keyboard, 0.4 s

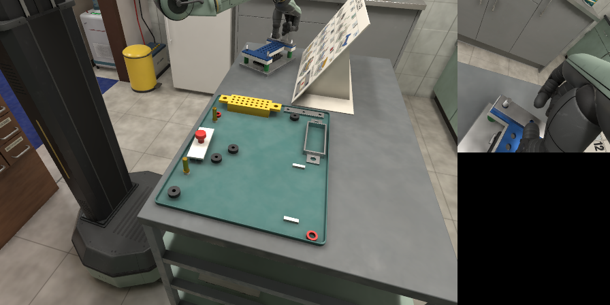R 214 409 1128, -2 100 0, 64 1 77, 14, tips 22 33 129, 23 80 131, 8 53 89, -13 48 80. Camera 1370, 1 68 74, 100 -1 0

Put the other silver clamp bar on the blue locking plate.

> r4 x1
